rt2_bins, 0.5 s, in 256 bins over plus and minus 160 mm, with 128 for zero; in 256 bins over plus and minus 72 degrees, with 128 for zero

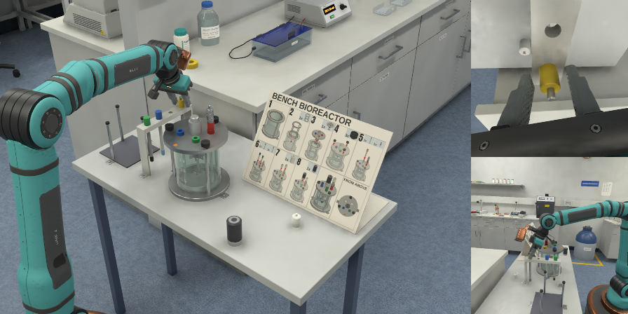R 658 421 193, 34 25 -91, -58 82 0, 38. Camera -20 -1125 1072, 41 73 -55, 86 -51 -3

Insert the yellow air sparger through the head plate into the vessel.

0 128 128 139 128 128 128 254
